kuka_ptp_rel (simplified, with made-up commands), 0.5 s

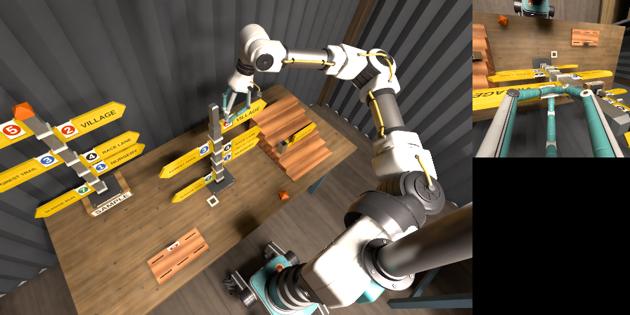R joints 102 41 -83 105 106 -85 7, 584 -73 426, 3 28 -96, 51 82 26, 0, tips 0 -5 199, 4 2 199, -8 5 199. Torso joints 353. Base. Camera 102 274 1104, 41 -34 -84, -60 -80 3

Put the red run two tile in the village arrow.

PTP_REL {A1 -0.36, A2 0.00, A3 -0.10, A4 -0.04, A5 -0.33, A6 0.22, A7 -0.13}
GRIP(0.0)
SET_thumb({thumb_x 0.0, thumb_y -9.2, thumb_z 3.5})
SET_index({index_x 12.8, index_y 6.6, index_z 5.6})
SET_middle({middle_x -14.2, middle_y 8.0, middle_z 5.9})
